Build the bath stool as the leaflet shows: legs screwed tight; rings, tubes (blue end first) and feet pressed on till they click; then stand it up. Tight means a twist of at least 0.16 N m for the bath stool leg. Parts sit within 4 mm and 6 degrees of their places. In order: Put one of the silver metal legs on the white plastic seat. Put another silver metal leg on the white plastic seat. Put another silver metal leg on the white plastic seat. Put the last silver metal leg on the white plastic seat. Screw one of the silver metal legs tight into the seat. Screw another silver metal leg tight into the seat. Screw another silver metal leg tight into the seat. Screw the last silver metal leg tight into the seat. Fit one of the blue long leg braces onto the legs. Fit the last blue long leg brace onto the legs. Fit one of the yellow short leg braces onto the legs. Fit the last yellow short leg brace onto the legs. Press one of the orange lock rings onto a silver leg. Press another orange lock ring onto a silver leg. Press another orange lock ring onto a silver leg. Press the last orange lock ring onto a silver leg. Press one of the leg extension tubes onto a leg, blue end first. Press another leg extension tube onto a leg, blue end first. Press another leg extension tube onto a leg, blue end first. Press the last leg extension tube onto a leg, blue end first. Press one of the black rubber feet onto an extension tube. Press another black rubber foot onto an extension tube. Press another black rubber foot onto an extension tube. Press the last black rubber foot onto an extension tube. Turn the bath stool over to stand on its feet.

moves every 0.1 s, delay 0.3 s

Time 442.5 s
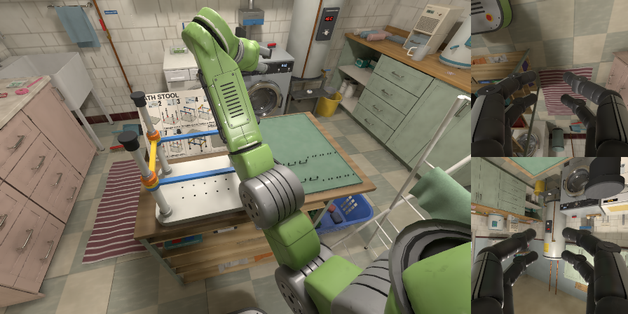C546 R517556401540549578409508541034t518475647i518525647m482525647r482475646e519579303 L356659252503597525400506492034t518525646i518475646m482475647r482525647e428617232 E487546

R512531488484493520500e527500505 L523480549517494485500e500503504
R508526487487494518500e522506504 L524480548516494483500e500502505
R506528485488494520500e523510500 L525479547515494481500e499502505
R507532482488494524500e527516496 L525477547514495479500e498499506
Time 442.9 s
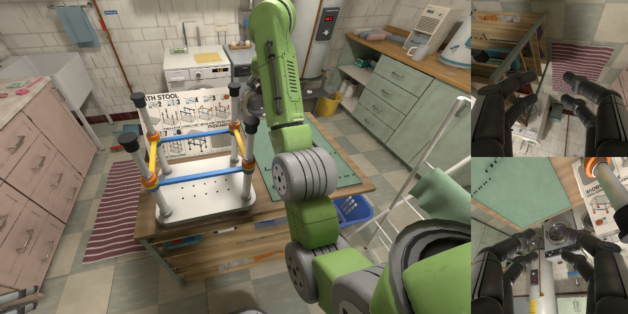C546 R526576402508583555404491527034t518475647i518525647m482525647r482475646e534573309 L363653274514586549404525484034t518525646i518475646m482475647r482525647e429618233 E487546

R510538476488493531500e532527490 L526477546512496478500e497500507
R512541472490492538500e521517493 L527475546511497477500e496504508
R513541471494493542500 L528474545511498475500
R514537471499495545500 L526474544510498474500
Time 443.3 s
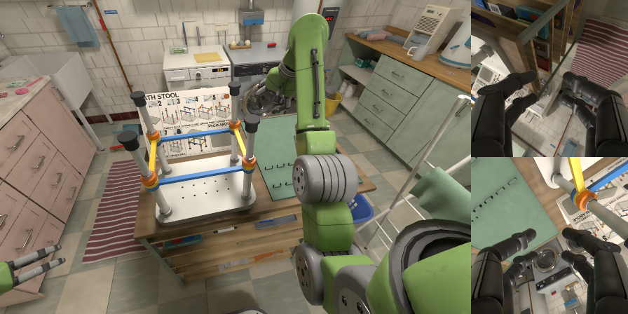C546 R529588395477589539408467522034t518475647i518525647m482525647r482475646e545577308 L375643296530568567416553484034t518525646i518475646m482475647r482525647e429617235 E487546

R515532473504498544500 L523477538507499475500
R515527477508500541500 L520480533506500478500
R513522482510502534500 L517482529505501480500
R512518486510503528500 L516483528503502480500
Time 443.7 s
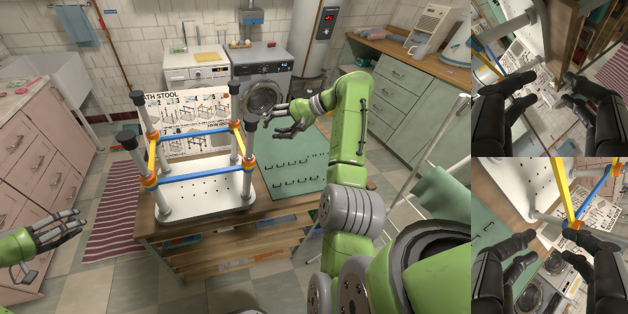C546 R534605382422556528446417517034t518475647i518525647m482525647r482475646e559595293 L388630318549540577445583492034t518525646i518475646m482475647r482525647e426616240 E487546

R509513490508503521500 L517481530503503478500
R506510493506502515500 L518480531502503477500
R503505496503501508500 L515482527501503480500
L512487519501502485500
